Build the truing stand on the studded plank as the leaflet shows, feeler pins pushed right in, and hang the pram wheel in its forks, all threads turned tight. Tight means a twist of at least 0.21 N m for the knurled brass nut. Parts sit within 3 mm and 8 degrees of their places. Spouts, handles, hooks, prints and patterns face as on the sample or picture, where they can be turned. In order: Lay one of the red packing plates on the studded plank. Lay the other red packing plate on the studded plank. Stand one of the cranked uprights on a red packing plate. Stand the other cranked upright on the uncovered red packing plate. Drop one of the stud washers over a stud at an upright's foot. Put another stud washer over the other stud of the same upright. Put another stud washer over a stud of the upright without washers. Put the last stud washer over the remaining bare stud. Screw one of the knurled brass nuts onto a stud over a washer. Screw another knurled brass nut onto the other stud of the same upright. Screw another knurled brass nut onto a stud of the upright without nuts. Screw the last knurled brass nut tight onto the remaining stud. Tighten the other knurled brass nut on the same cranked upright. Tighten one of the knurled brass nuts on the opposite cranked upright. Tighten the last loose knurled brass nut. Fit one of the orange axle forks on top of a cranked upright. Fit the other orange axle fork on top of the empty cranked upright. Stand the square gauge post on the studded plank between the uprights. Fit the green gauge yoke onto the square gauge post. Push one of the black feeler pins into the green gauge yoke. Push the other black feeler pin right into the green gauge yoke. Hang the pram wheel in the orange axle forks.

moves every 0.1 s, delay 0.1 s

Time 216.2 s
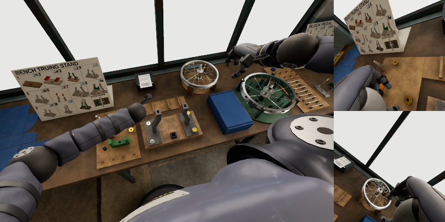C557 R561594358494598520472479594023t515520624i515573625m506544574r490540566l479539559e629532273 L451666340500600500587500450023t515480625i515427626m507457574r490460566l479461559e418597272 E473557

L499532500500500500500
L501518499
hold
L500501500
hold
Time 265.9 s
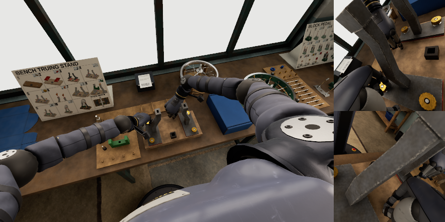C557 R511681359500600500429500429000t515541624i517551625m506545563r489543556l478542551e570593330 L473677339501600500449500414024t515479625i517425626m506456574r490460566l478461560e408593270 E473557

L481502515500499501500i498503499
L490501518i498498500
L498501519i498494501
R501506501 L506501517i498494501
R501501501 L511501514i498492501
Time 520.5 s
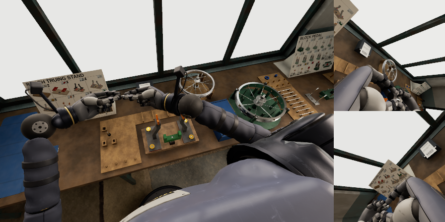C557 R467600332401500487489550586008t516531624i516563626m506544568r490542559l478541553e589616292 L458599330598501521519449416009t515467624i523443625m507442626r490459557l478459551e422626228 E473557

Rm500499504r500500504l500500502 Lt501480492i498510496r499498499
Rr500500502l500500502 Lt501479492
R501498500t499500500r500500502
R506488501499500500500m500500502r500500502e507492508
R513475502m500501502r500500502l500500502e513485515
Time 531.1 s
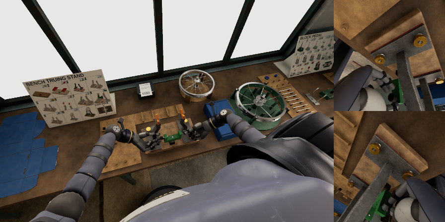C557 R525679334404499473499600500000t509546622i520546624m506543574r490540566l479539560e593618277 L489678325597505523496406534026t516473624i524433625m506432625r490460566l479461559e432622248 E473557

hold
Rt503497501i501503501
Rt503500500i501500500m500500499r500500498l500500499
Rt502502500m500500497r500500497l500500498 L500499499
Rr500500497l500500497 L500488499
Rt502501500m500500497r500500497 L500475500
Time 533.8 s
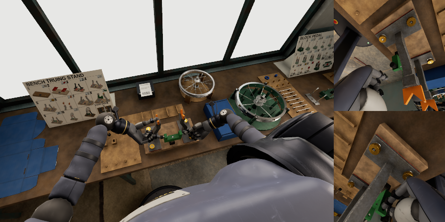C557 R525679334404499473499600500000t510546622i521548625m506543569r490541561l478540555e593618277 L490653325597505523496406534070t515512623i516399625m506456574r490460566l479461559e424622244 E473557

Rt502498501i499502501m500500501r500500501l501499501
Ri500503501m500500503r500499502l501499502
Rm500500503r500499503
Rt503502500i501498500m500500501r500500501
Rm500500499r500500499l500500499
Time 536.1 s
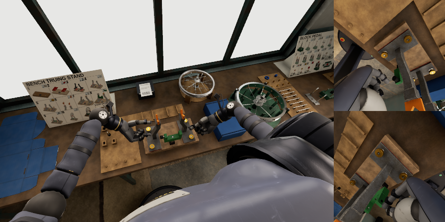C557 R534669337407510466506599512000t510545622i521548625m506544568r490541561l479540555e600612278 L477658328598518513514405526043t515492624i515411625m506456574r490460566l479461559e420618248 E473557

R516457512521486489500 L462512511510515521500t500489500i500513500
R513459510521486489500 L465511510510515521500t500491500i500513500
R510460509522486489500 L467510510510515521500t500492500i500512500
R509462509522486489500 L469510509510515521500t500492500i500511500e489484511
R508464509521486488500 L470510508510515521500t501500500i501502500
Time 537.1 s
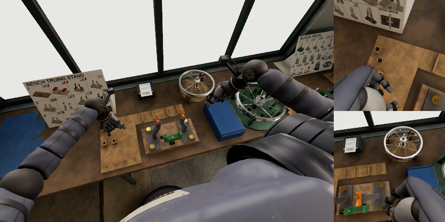C557 R547630347448576462514552584000t510545622i521548625m506544568r490541561l479540555e621584283 L440672338556582486576443468009t515471624i515436625m506457574r490460566l479461560e409603260 E473557

R508465506521486489500 L470513507511515520500t500501500i500501500m499500500r500500499l500500499
R508465506521487489500 L468515508511515520500t500495499i500505499m500500499r500500499
R508464506522487488500 L466518508510515520500t500492498i501508498m500500497r500500497l501500498
R508462507522486488500 L464523508510514520500t501489497i502510497l501499497
R509460508521486488500 L466528507509513519500t500504501i499494501m500500502r500500501l500500501e502504498
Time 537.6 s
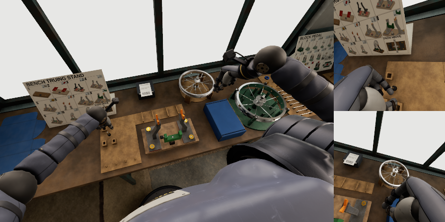C557 R553611352474596487497513599000t510545622i521548625m506544568r490541561l479540555e623581279 L422681343519598492576480439000t516463622i517445623m506457572r490460564l479461558e406603259 E473557

R512458509520486489500 L477531505507509514500i498490503m500500502l500500502e508506501
R514460509520487489500 L488528503505505508500m500500502e513508502
R514475509516489491500 L497518500502502503500m500500501r500500501
R511492508512492494500
R506500505
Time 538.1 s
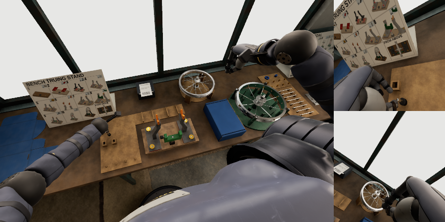C557 R560594357492598516474482595000t510545622i521548625m506544568r490541561l479540555e624582276 L412693345501600499570499429007t515469624i515437626m506457574r490460566l479461559e410605259 E473557

R502500502502499499500
hold
hold
L500511499501500500500
L500521498501500501500
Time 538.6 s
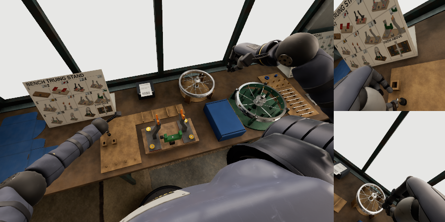C557 R561594359494598520472479594000t510545622i521548625m506544568r490541561l479540555e624583274 L412694345501600499570499429008t515469624i515437626m506457574r490460566l479461559e410605259 E473557

L500521498
L500513499
L499506500
L500502500
hold
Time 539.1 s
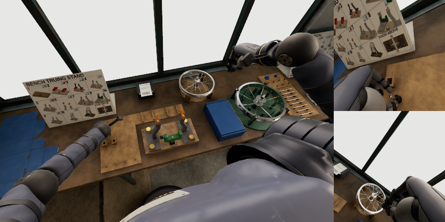C557 R561594359493598520472479594000t510545622i521548625m506544568r490541561l479540555e623583274 L412701344500600500570500429008t515469624i515437626m506457574r490460566l479461559e416608260 E473557

hold
Lt500497501i501505500
Lt500496501i501506500
Lt500496500i501506500
Lt499494500i500506500
Lt499494500i500506500
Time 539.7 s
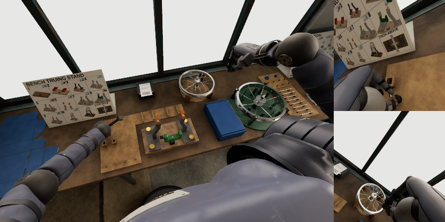C557 R561594359493598520472479594000t510545622i521548625m506544568r490541561l479540555e623583274 L412701344500600500570500429001t516466625i516443626m506457574r490460566l479461559e416608260 E473557

Lt500495500i501506499
Lt501497499
Lt501493497i501508497m500500498r500500499l500500499
Lt501489496i501511496m500500497r500500497l501500497
Lt501489496m500500497
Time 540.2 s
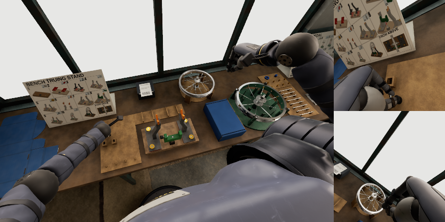C557 R561594359493598520472479594000t510545622i521548625m506544568r490541561l479540555e623583274 L412701344500600500570500429000t515463625i516447626m506457573r490460565l479461559e416608260 E473557

Lt501489496i502511496m500500497r500500497l501499497
Lm500500497r500500497l500500498
Lm500500497l500500498
Lm500500497r500500497l500500498
hold
Ri500498500 Lt502490497m500500497r500499497l500499498
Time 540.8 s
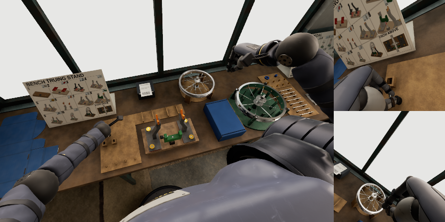C557 R561594359493598520472479594000t510545622i521548625m506544568r490541561l479540555e623583274 L412701344500600500570500429000t515462624i516447626m506456567r490460560l479460554e416608260 E473557

Rt501495502i500504502m500499504
Rt502480504i501522505m499500521r500500501 Lm500500497l500499498
Rt500461503i505543502m498526548r500500502l500499501 Lm500499498r499499499
Rt502457500i504547499m499552550r500499504l500499502
Rt502463497m501559531r500499504l500498503
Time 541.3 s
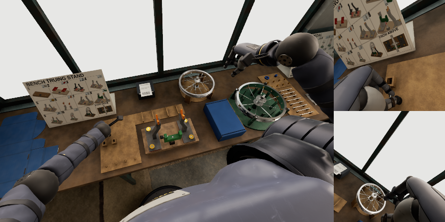C557 R561594359493598520472479594032t511518627i524577630m505554607r490541562l479540556e623583274 L412701344500600500570500429000t515462624i517447626m506456564r490459557l478459551e416608260 E473557

Rt503478497i500516497 Lm500499499r500499499l500499499
Rt502488497i500509497m501518500l500500502
hold
R498500499500500501500t501503501i499498500m500496500 L500498500
R489500495497500503500t500513502i499487501m500488500 L501487499500498498500
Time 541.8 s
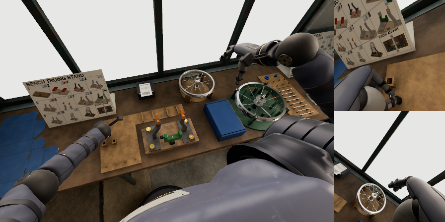C557 R561594359493598520472479594096t514488623i525605625m506606626r490540566l479539559e623583274 L412701344500600500570500429000t515462624i517447626m506455563r490458556l478458551e416608260 E473557

R478500490494501506500t500517501i499486501 L502473497499496495500
R466500485490502511500t501512500i499489500m500489500 L507460493499494490500e466488487
R460501481486502515500t501509500i499490500m500489500 L512454489498492485500e465486485
R459501481484502518500t501513500i500489500m500488500 L515452485497490482500e469487483
R462502483483502519500t500513500i500490500m500488500 L518452484496488480500e474489483
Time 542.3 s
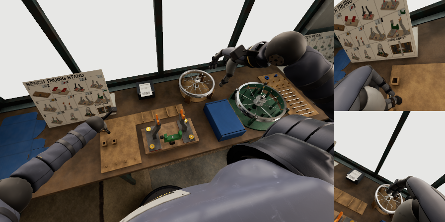C557 R545594351476597503477491597064t515507625i523585626m506587626r490540566l479539559e624581280 L417684341516599499576487437000t515462624i517447626m506455563r490458556l478458550e404604255 E473557

R465502484483502519500t500510500i500489500m500488500e499494512 L519453483496487478500e478491484
R467502485483502519500t500508500i500495500m500494500e499496509 L520455483495487476500e481493484
R468502485483503519500t500502500i500495500m500494500e498499507 L519458482495487476500e484494484
R468503485483503519500t500503500e498502505 L518460483496486476500
R467503485483502519500t500502499i500496499m500497499 L517462483496486476500
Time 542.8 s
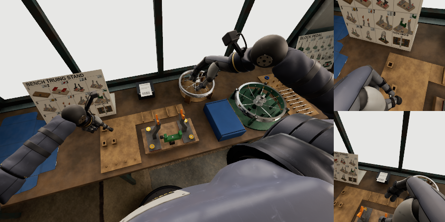C557 R525595342444579477481515597038t515520625i524573626m506573626r490540566l479539559e623578287 L428659331554584501577452457000t515462624i517447626m506455563r490458556l478458550e392599246 E473557

R467503485483502519500t500508499i500495499m500496499r500500498l500500498 L517462483495486475500
R467504485483502519500t500501500i500500499m501500500r500500501l500500501 L518463483495486475500
R466505484483503520500i500502500m500501500l500500501 L518463483496486476500
R463505482483503520500 L518462483496486476500
R460504480483502519500 L519461483496487476500
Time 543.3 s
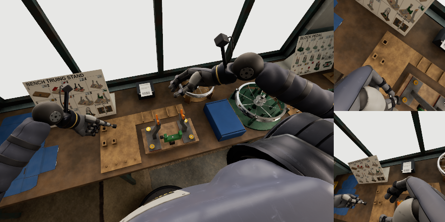C557 R506596333420544460476537590033t515523624i524571625m506571625r490540566l478539560e620581290 L438638323582555514557420480000t515462624i517447626m506455563r490458556l478458550e387600236 E473557

R458505479484502517500t500499500e477538503 L520460482496487476500e495501479
R457505479486502515500 L521459481496487476500
R461504481491501511500 L523458481496487477500
R470503485495501506500 L525458482496488479500
R484502491 L530459486497489481500
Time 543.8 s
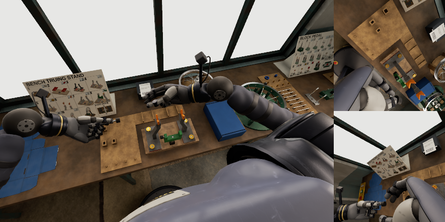C557 R485597322411512455466550580034t515522624i524571625m506572625r490540566l478539560e608600291 L450614314592519534522402496000t515462624i517447626m506455563r490458556l478458550e385601225 E473557

L533462490498491484500
L534474499498494488500
L530487506499497493500
L518496507500499497500
hold
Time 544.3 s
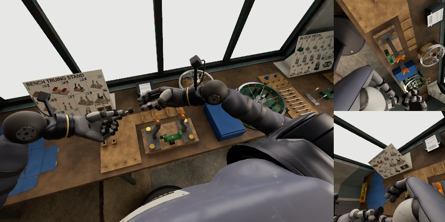C557 R482597321411511456466550580034t515522624i524571625m506572625r490540566l478539560e604605291 L466600313590501545500400501000t515462624i517447626m506455563r490458556l478458550e389605226 E473557

hold
R499499499500500501500
L500500499
R501500500500500500500
hold
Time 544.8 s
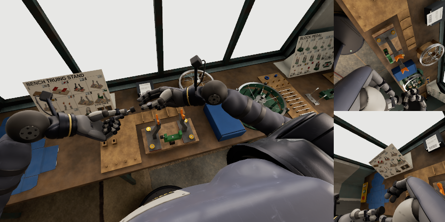C557 R482597321411510456466550580034t515522624i524571625m506572625r490540566l478539560e604605291 L467600313589500545500400501000t515462624i517447626m506455563r490458556l478458550e390606227 E473557

hold
R491503494500503501500 Lt503489497r500499500
R484506488500505501500
R483504489
R488501493
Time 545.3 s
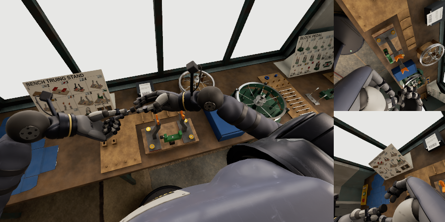C557 R478599318409509460469550581034t515522624i524571625m506572625r490540566l478539560e600609288 L466600313589501545500400501000t516462625i517447626m506455563r490457556l478458550e390606227 E473557

R494500498
hold
hold
hold
Rt500504500i500497500m500496500
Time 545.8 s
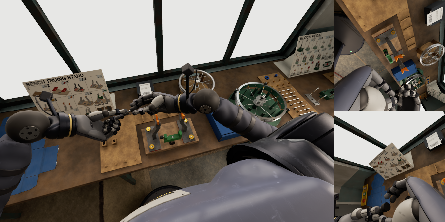C557 R476599317409509460469550581034t515522624i524571625m506572625r490540566l478539560e596613287 L466600313589501545500400501000t516462625i517447626m506455563r490457556l478458550e390606227 E473557

R499500499t500505500i500496500
Rt500505500m500496500
R500500500t500504500i500496500m500496500
Rt500504500i500496500m500496500
Rt500504500i500496500m500496500
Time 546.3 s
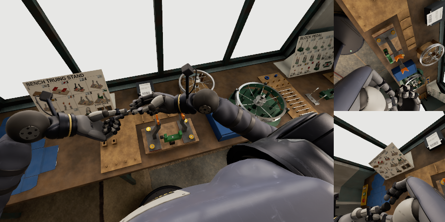C557 R476599317409509460469550581023t515528624i524566625m506566625r490540566l478539560e596613287 L467600313589501545500400501000t516462625i517447626m506455563r490457556l478458550e390606227 E473557

Rt500504500i500496500m500496500
Rt500504500i500496500m500496500
Rt500504500i500496500m500496500
Rt500502500i500496500m500495500
Rt500499500i500501500m500495500
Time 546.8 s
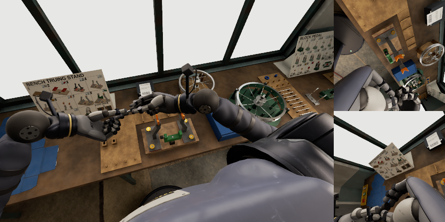C557 R476599317409509460469550581013t515533625i524561625m506560625r490540566l478539560e596613287 L467600313589501545500400501000t516462625i517447626m506455563r490457556l478458550e390606227 E473557

Rt500505498i499498499m500499499
Rt501515495i499494498m500497497r500500497l501500498
Rt501519494i499492498m500495497
Rm500494497r500500497l501500497
Rt501515495i498491497m500493497r500500497l501500497 L500500500
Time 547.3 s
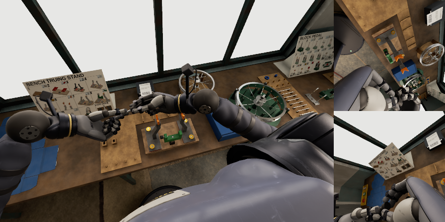C557 R476599317409509460469550581009t515536624i524561626m506559625r490540564l479539558e596613287 L467600313589501545500400501000t516462625i517447626m506455563r490457556l478458550e390606227 E473557

Lt501489496
Rt502515495i498490497r500500497l500500498
Rt502516495m499492497r500500497l500500498
Rt502517494i498490496l500500498 Lt501492497i501508497
Rr499501497l500501498 Lt500497499i500503499
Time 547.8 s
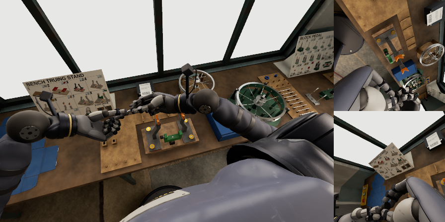C557 R476599317409509460469550581009t515535624i524561626m506558625r491540560l479539554e596613287 L467600313589501545500400501000t516462624i517447626m506455563r490457556l478458550e390606227 E473557

Rt502518493i498490496l500501498 Lt500501500i500499500
Lt500502500i500498500
Rt502519493i498489496m500492496r500501499l500501499 Lt500503500i500497500
Lt500504500i499496500
Lt500506500i499492500m500502504r500502503l500502504
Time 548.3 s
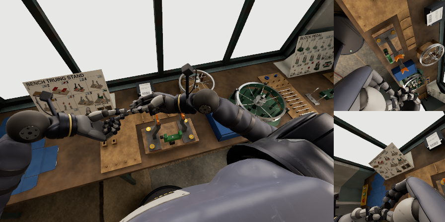C557 R476599317409509460469550581009t515536624i524561625m505558625r490541557l478541552e596613287 L467600313589501545500400501001t515465624i516444626m506455563r490457556l478458550e390606227 E473557

Rt502520492i498488496r500501499l500501499 Lt500504500m500501504r500503504l500501503
Lm500500506r500502506l501502505
Rr500501499 Lm500500503l501501502
Rm500491496 Lm500502505l500500502
Lm500501504r500500502l500500502
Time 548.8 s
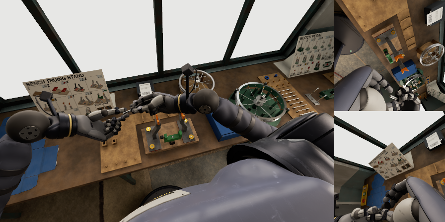C557 R476599317409509460469550581009t515536624i524561625m505558625r490542556l478542551e596613287 L467600313589501545500400501009t515470624i515436626m506456569r490460562l479460555e390606227 E473557

L498501499m500500505r500500502
L490503495m500500502r500500502
L483509492499500500500m500499502r500500502l500500502
L488525494499501500500
R502500500 L499542500498502499500
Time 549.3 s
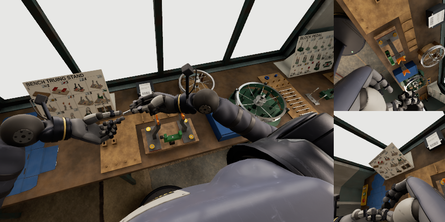C557 R476599317409509460469550581009t515536624i524561625m505558625r490542556l478542551e596613287 L462603311590501545500400502009t515470624i515436626m507457574r490460565l478461558e388605223 E473557

R514500506498501500500 L508551504497502499500l501500501
R529500512496501499500 L512551507497502500500
R543500516493501498500 L514550507497503500500
R551500518490501498500e547447496 L514550507496503500500
R553500519487501497500e540450489 L513550507496503499500
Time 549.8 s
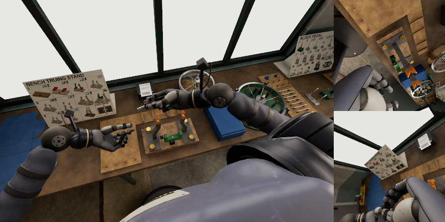C557 R489599322408508461472557577009t515536624i524561625m505558625r490542556l478542551e608602286 L467629313592502540499400507009t515470624i515436626m507456574r490460566l479461559e395612220 E473557

R552501518486501496500e527466480 L513550507496503499500
R552505517485501496500 L512550507496503500500
R553509517484501497500 L513550507496503500500
R553513517483502497500 L514549507497503500500
R552518517483502496500 L515549507497502500500
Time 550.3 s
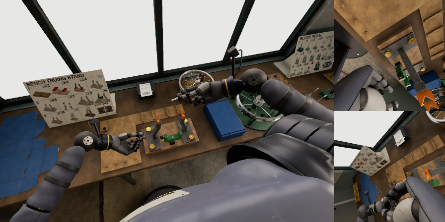C557 R518601332408504461478577560009t515536624i524561625m505558625r490542556l478542551e622586277 L474656317594502534498401514009t515470624i515436626m507456574r490460566l479461559e406619226 E473557

R548526515482501495500 L517548508497502500500
R542534513481501495500 L520545509497502500500
R531545510481502495500i498487495r499501500 L522531509
R519552506482502495500 L522517508499500501500
R508556502482502495500 L514506505
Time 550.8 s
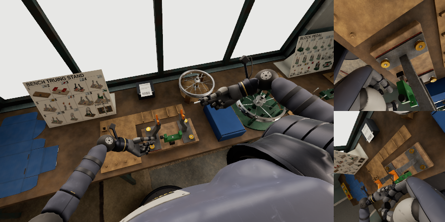C557 R539619339407499464487594532008t515536624i524561625m505558625r490543556l478542551e623585275 L484677321595503530497402517009t515470624i515436626m507456575r490460566l479461559e420623235 E473557

R500557499482502495500 L505501502
R494557497483502495500
R491556497484501495500
R491556497485501495500
R491556497486502495500
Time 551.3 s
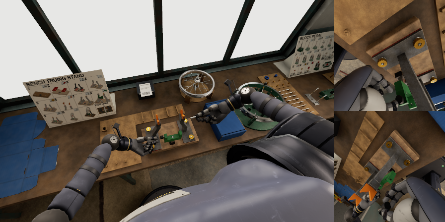C557 R538649339406495467495600501008t515536624i524560625m505558625r489543556l478542551e616593285 L487678322595504531498402518009t515470624i515436626m507456575r490460566l479461559e423624238 E473557

R492556496488502496500
R492554497490501496500
R492547497493500497500
R493536498496500498500
R497521498
